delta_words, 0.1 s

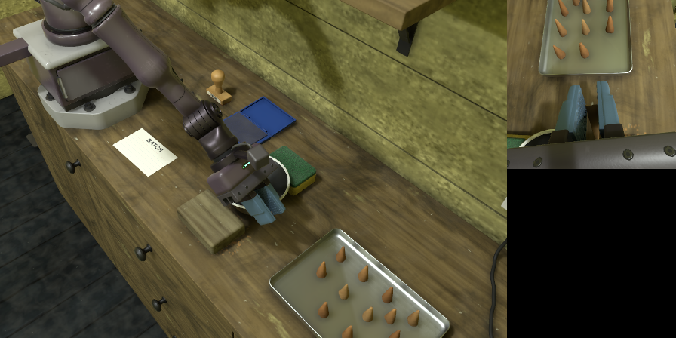R 32 596 451, 58 63 -51, -65 0 -76, 15. Camera 1493, 1 74 67, 100 -1 0

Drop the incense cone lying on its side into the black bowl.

R left 6 down 2 away 50 tipaway 2 ccw 2 tipleft 2 close 4
